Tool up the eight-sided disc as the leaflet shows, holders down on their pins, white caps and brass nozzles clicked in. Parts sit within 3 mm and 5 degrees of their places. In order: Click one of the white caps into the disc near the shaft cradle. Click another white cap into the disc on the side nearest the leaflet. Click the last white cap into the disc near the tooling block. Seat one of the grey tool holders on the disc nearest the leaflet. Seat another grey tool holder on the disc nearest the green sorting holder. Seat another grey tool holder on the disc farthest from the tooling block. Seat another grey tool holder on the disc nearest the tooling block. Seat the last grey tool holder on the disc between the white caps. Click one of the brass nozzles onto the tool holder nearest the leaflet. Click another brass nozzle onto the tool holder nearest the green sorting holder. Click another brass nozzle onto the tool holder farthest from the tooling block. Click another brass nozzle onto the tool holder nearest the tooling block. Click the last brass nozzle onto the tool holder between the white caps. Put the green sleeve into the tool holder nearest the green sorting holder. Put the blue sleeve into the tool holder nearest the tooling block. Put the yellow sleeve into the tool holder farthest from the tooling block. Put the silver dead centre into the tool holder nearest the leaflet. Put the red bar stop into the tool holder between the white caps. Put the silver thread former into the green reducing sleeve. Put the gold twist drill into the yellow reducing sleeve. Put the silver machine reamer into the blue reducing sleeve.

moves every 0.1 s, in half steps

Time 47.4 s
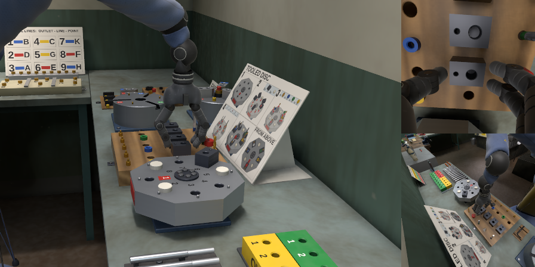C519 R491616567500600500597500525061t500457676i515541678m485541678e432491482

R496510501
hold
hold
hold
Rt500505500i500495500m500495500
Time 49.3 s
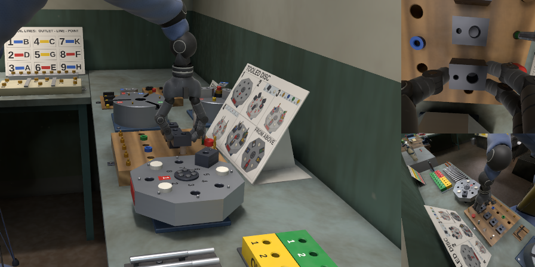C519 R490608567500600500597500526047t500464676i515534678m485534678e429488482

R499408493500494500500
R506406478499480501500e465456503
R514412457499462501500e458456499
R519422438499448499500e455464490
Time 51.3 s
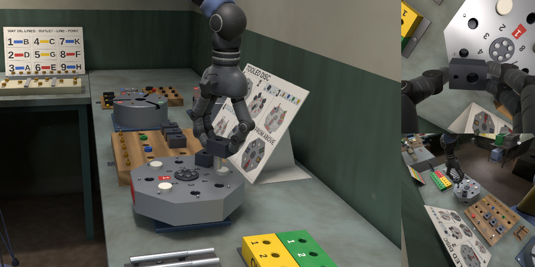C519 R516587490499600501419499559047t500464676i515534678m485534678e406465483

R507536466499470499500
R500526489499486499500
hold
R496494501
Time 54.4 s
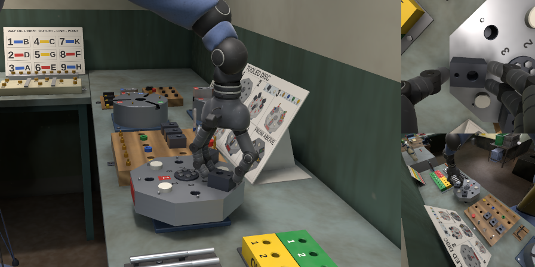C519 R517602487500600500414500551055t500460676i515538678m485537678e411472479

R486454532499494499500t500496500
R477458563500486500500i500503500
R472470587500480500500
R467484597500476500500e498494507
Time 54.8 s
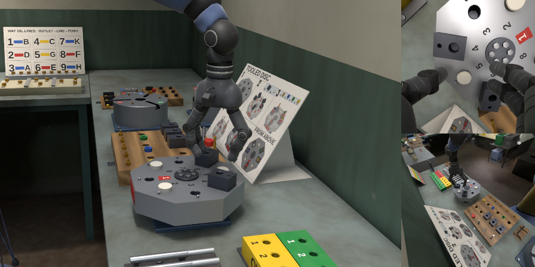C519 R512595501500600499409500541062t500457676i515541678m485542678e408466483

R466494601500474500500e504510493
R465496599503476500500e507508499
R464500602503476500500e514514495
R464500602501476501500e521522491
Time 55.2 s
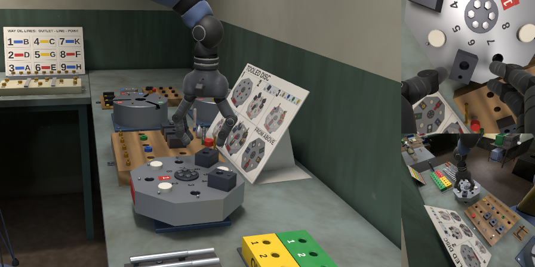C519 R505595523501600499403501523062t500457676i515541678m485542678e407466483

R466502601501476501500e525516501
R465504599501476501500e523504519
R465506599501476501500e523498528
R466510601503476500500e529504525
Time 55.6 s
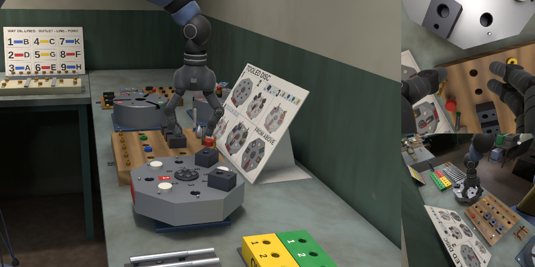C519 R498597544500600499400500506062t500457676i515541678m485542678e411466487

R467514599503476500500e541528505
R466516598503478500500e545532507
R466520595503478500500e542518527
R466524595500476500500e541506544
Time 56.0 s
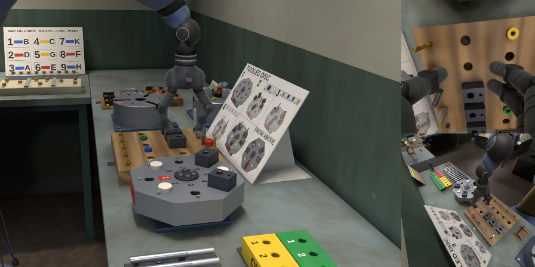C519 R492601563500600500400500491062t500457676i515541678m485542678e419469492

R468534594500478500500e545508548
R471542585503480500500e547514547
R477550560503486500500
R486554535503492500500
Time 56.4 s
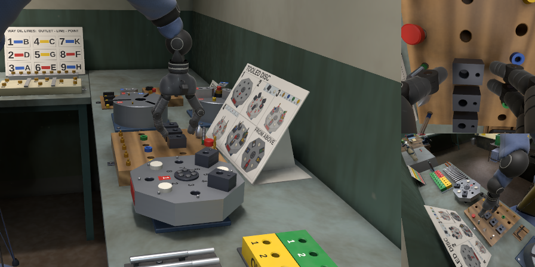C519 R486612581500600499403500476062t500457676i515541678m485542678e428470503

R493542513503496500500
R496526504
R497510500
hold
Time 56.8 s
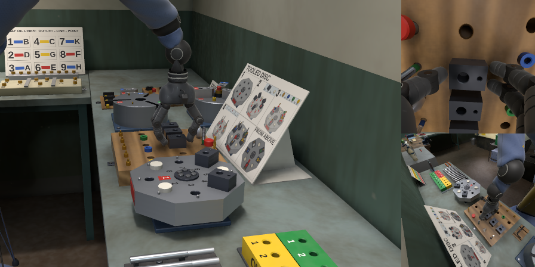C519 R486618582500600500403500474062t500457676i515541678m485542678e432473504

hold
Rt500503501i500496500m500496500
Rt500504501i500495500m500495500
Rt500504500i500495500m500495500
Rt500505500i500495500m500495500
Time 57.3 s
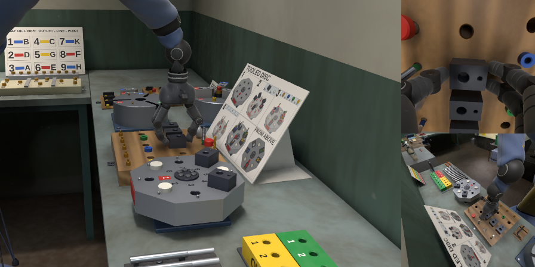C519 R486618582500600500403500474055t500460677i515537678m485538678e432473504

Rt500505500i500495500m500495500
Rt500505500i500499500m500495500
Rt500507499i500494499m500495499
Rt500521494i500483496m500484496
Rt500534487i500473492m500473492
Rt500537485i500470490m500471490
R497492500t500538485i500469490m500469490
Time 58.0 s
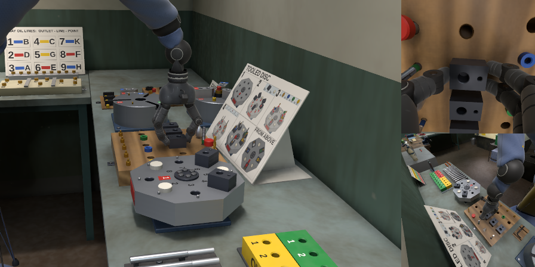C519 R486618582500600500403500475047t500465676i515535678m485535678e432473504

R497478500t500537485
R496462501
R497442503e491506476
R499426499e488510467
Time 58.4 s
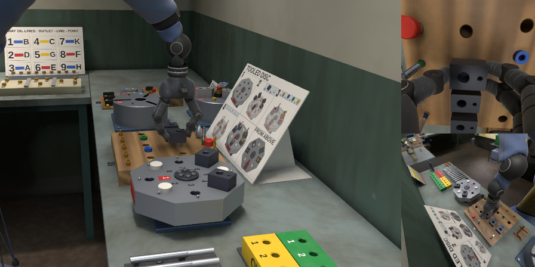C519 R486612582500600500403500475047t500465676i515535678m485534678e429472502

R500416486500496500500
R502412473500488500500
R506420448500476500500
R509432422500466500500
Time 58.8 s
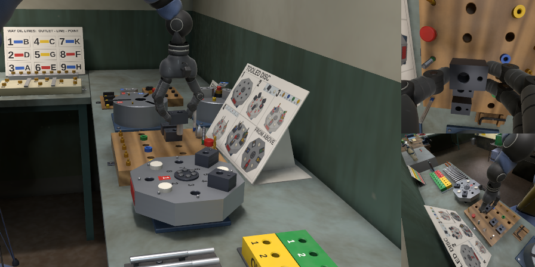C519 R487595576500600501406500466047t500465676i515535678m485534678e420468494

R511450404497460500500
R514460399497458500500
R514470396499456499500
R513474394499454499500e465510451
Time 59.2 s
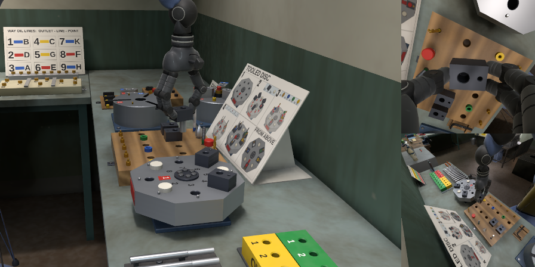C519 R490587555500600501421501439047t500465676i515535678m485534678e409466485

R512480393499454499500e475524447
R514484393497454500500
R514488393497454500500
R513488394499456499500
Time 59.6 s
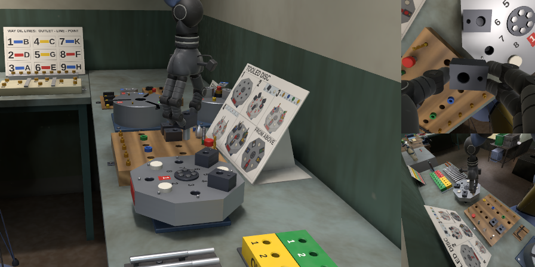C519 R494585531500600501446501416047t500465676i515535678m485534678e401467476

R512492393499456499500
R512494390497454500500
R513496391497454500500
R514500393499454499500
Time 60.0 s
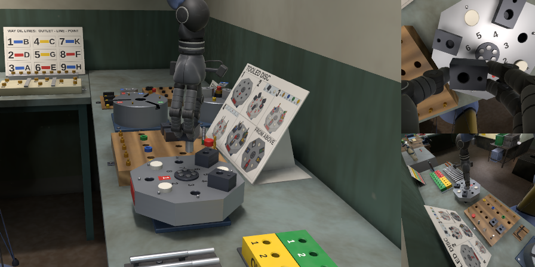C519 R497585508500600501477500403047t500465676i515535678m485534678e395465473

R514502393499454499500
R512504393499456499500
R513510397499456499500
R511516404499460499500
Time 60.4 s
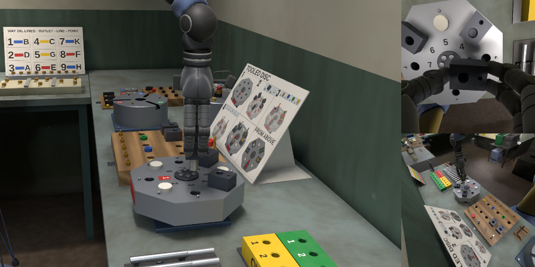C519 R500587488500600501507501400047t500465676i515535678m485534678e393464473

R506522434499472499500
R502522465499484499500
R499512487
R497500497
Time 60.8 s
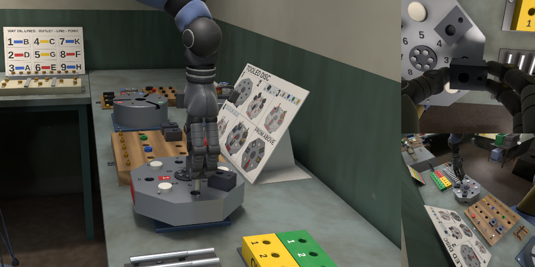C519 R502593475500600501525501403047t500465676i515535678m485534678e395466473

hold
hold
R496496501
R496500501
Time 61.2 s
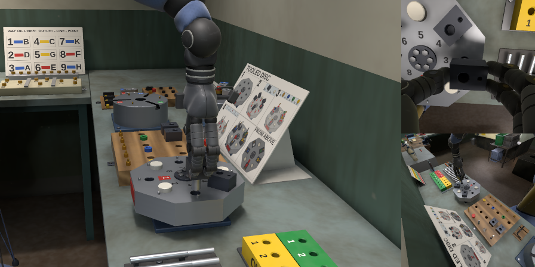C519 R502593475500600500525500403047t500465676i515535678m485534678e395466473

R496502501
R496502501
R496502501
R499504501
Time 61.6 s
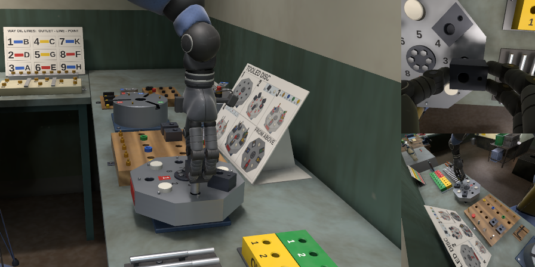C519 R502595475500600500525500403047t500465676i515535678m485534678e395467472

R499510501500498500500
R497516503
R496520501
R496520501
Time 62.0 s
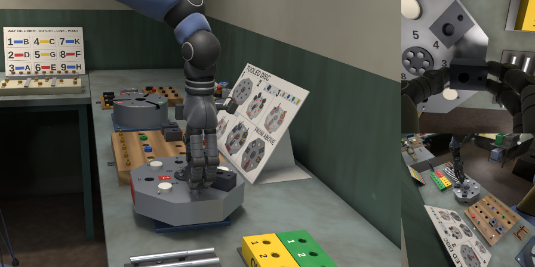C519 R502599475500600500526500403047t500465676i515535678m485534678e397469471

R497514500
R497508500
R496504501
R496504501
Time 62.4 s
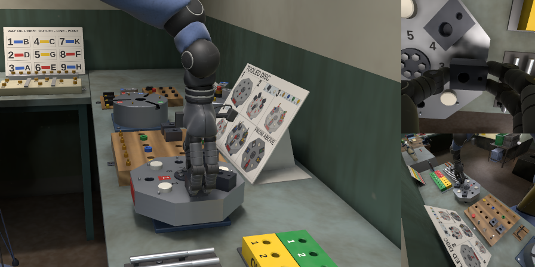C519 R502603475500600500526500403047t500465676i515535678m485534678e398470470

R497504500
R497504500
hold
hold
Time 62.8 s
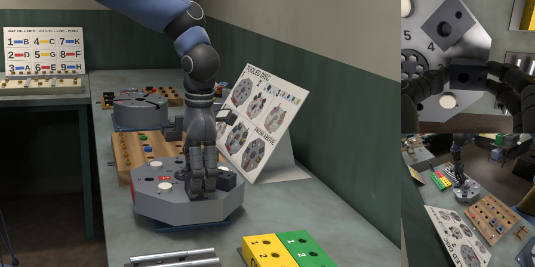C519 R502605475500600500526500403047t500465676i515535678m485534678e398471469

R499498501t500529490i500476493m500477493
R499496501t500510498i500492499m500492499
R497494500t500499500i500501500m500501500
R497490500t500498500i500502500m500502500
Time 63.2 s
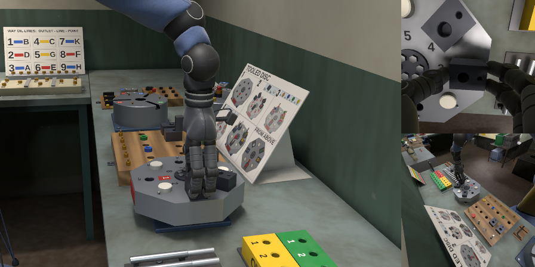C519 R502605475500600500526500403050t500463677i515535678m485535678e398471469

R497474500t500498500i500503500m500503500
R497458506500502500500t500497500i500504500m500504500
R490454537500514500500t500495500i500505500m500505500
R485460572500526500500t500496500
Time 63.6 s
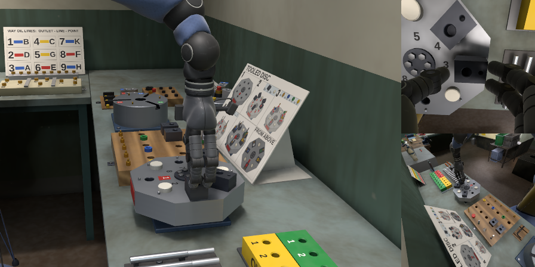C519 R502598478500600500521500402057t500460677i515539678m485539678e396468471

R483474593500534500500e503508494
R481486600500536500500e512516492
R481494600500538500500
R483494601500538500500
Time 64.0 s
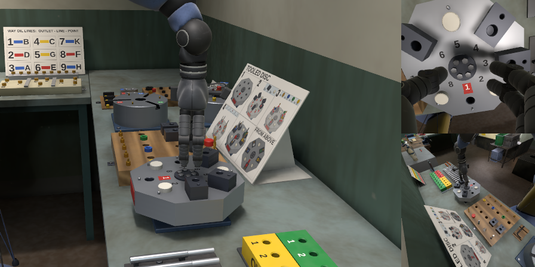C519 R498595499501600499495499400062t500457677i515541678m485541678e396469471

R481494603501536501500
R480496601501536501500
R480500601503538500500
R481502600503538500500
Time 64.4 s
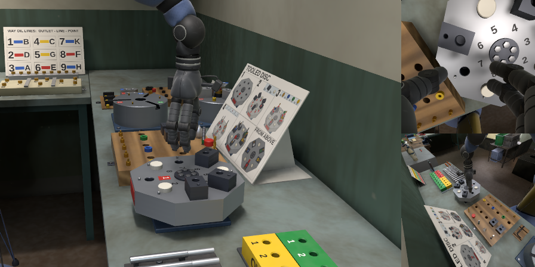C519 R495595521500600499468499405062t500457677i515541678m485541678e401471472

R481502600501538501500
R481504603500538500500
R481504603501538499500
R480504601503536500500
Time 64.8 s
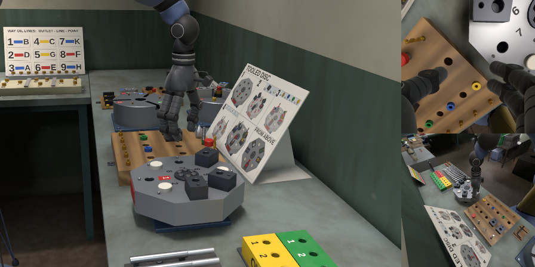C519 R491597543500600499442499418062t500457677i515541678m485541678e410473477

R481506600503536500500
R481510600501538501500
R481512600501538501500
R481514600501538499500
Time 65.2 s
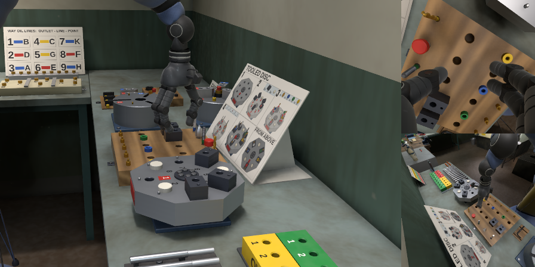C519 R488599564500600499422499437062t500457677i515541678m485541678e420474486

R481518600501538499500
R481520600503538500500
R483528601503536500500
R484538594503534500500
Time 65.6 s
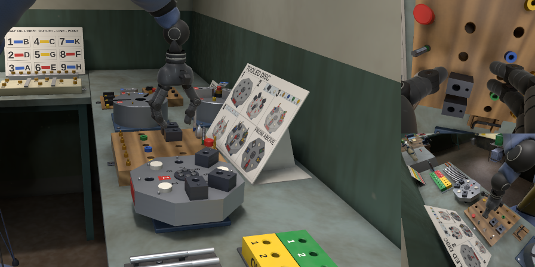C519 R484605586500600499408500461062t500457677i515541678m485541678e430475500

R485548572503526500500
R490552545503518500500
R495544521
R497528506501502499500
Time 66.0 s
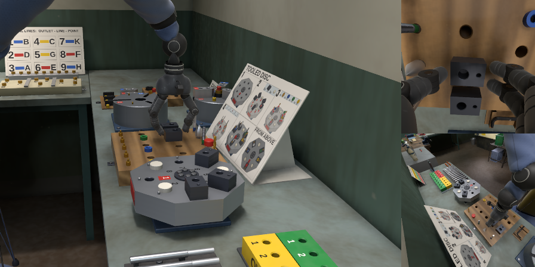C519 R482616597500600499403499475062t500457677i515541678m485541678e439479509

R497510500
hold
R497498500
hold
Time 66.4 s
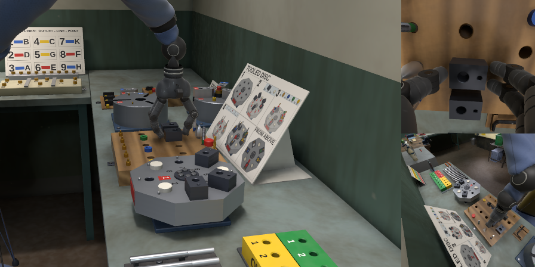C519 R482618598500600500403500474062t500457677i515541678m485541678e439479509

hold
hold
Rt500505500i500495500m500495500
hold
Rt500505500i500495500m500495500
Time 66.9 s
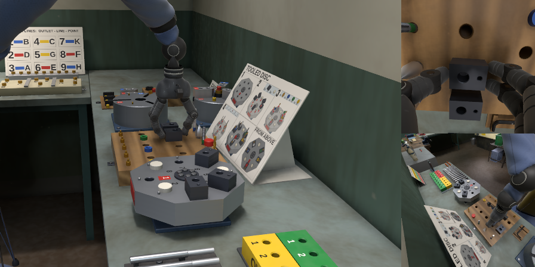C519 R482618597500600500403500474054t500461677i515538678m485538678e439479509

Rt500505500i500495500m500495500
Rt500505500i500495500m500495500
Rt500501500i500499500m500499500
Rt500514496i500489497m500489497
R499498499t500528490i500478494m500479494
Rt500538484i500470490m500470490
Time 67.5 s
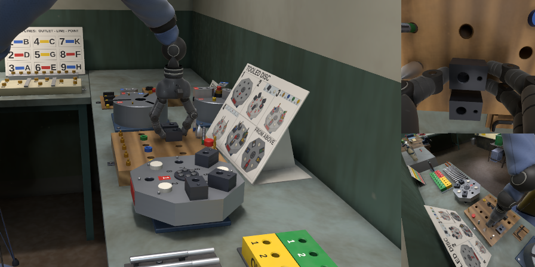C519 R482618597500600500403500474048t500464676i515535678m485535678e439480509

Rt500537485
R497486500t500537485i500470490m500470490
R497472500
R496452501
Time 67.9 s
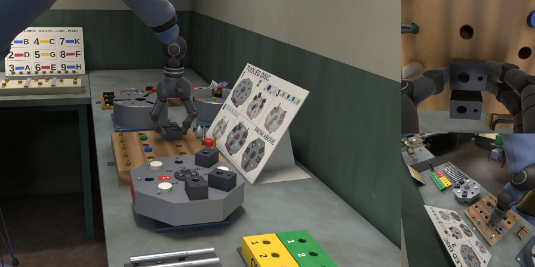C519 R482616597500600500403500474047t500465676i515535678m485535678e439479509

R496434501
R499420493500506500500
R501412480500514500500
R503418456500526500500
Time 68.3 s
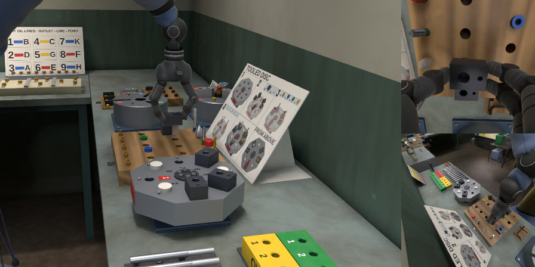C519 R482601595500600500402500479047t500465676i515535678m485535678e432473504

R506432428500544500500
R508450407499556501500
R509462398497562500500
R509472396497566500500
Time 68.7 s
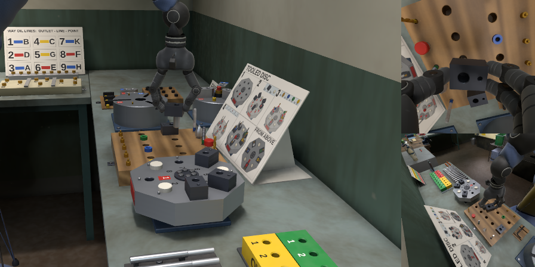C519 R484591577500600501401500517047t500465676i515535678m485535678e423475488

R507480394497566500500e455506441
R507486394497566500500e453502448
R507486394497566500500e450496456
R509492390497568500500e452494463
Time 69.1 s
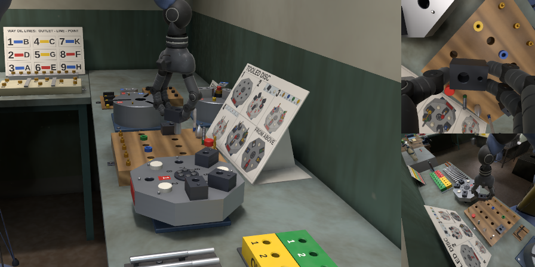C519 R487588554500600501421499561047t500465676i515535678m485535678e412477475

R509494390497568500500e457504458
R509500393497566500500e460502466
R509506396497564500500e462494478
R507508414497552500500e474500481
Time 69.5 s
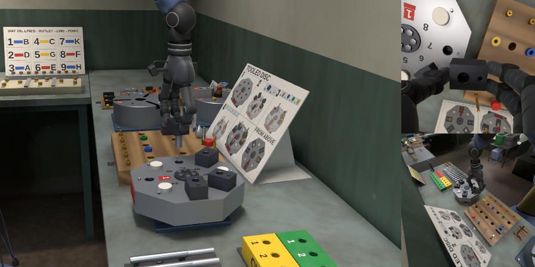C519 R489589531500600501459499591047t500465676i515535678m485535678e402477467

R503514445497534500500e492514480
R501514472497518500500e503516489
Re506508497
R497496500
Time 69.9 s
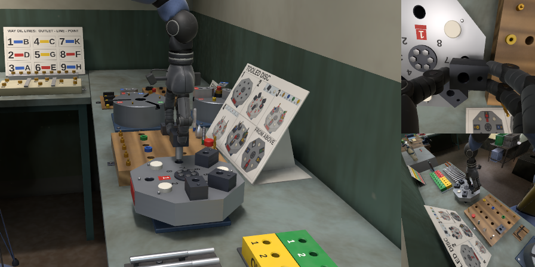C519 R490593523500600500475500597047t500465676i515535678m485535678e401479464

hold
hold
R497496500
R497500500
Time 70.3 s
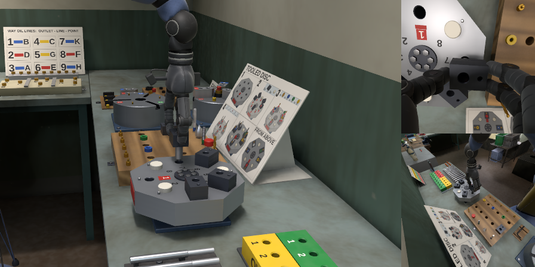C519 R490593523500600500475500597047t500465676i515535678m485535678e401479464

R499502501
R499502501
R497502500
R497504500
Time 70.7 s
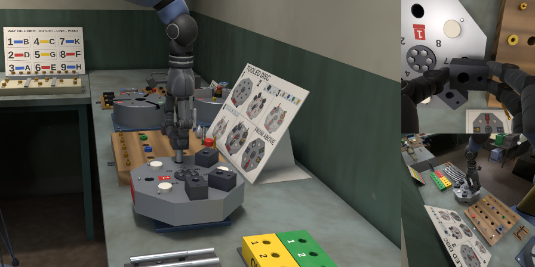C519 R490595523500600500475500597047t500465676i515535678m485535678e402480463

R496510501
R496516501
R497520500
R497520500
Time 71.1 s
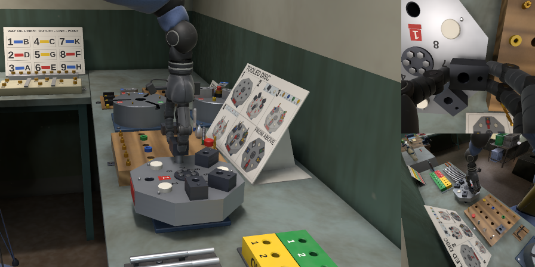C519 R490599523500600500475500597047t500465676i515535678m485535678e403482463

R496516501
R496510501
R497504500
R497502500
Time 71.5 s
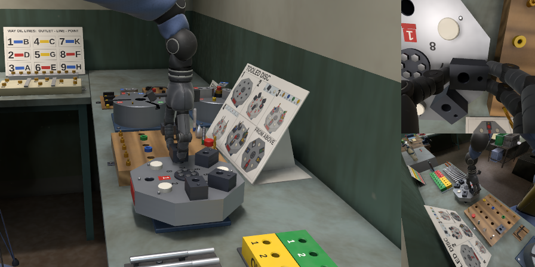C519 R490604523500600500475500597047t500465676i515535678m485535678e405485462

R497504500
R497504500
hold
hold
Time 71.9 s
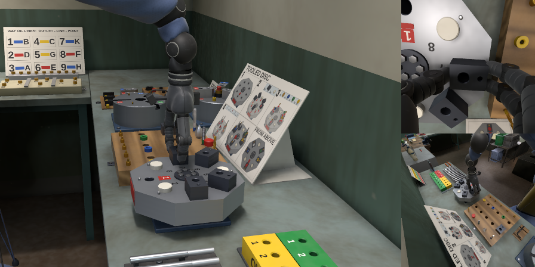C519 R490605523500600500475500597047t500465676i515535678m485535678e405486461

R497496503t500528491i500477494m500477494
Rt500510498i500492499m500492499
R499494501t500499500i500501500m500501500
R497490500t500498500i500502500m500502500
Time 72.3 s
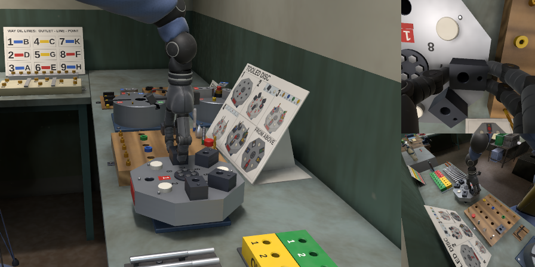C519 R490605523500600500475500597050t500464676i515536678m485535678e405486461

R497476500t500498500i500503500m500503500e494488505
R497458506
R492452535
R488460569t500499500
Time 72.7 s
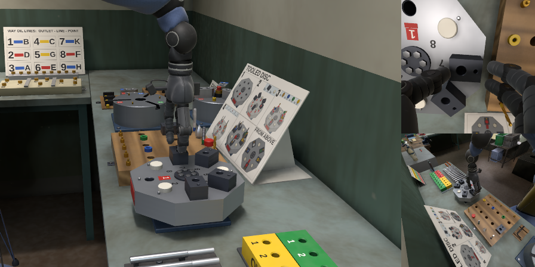C519 R490598526500600500475500597054t500462676i515538678m485538678e404481464

R486474593
R486486604t500498500
R484494606m500501500e543492542
R484498606e544490547
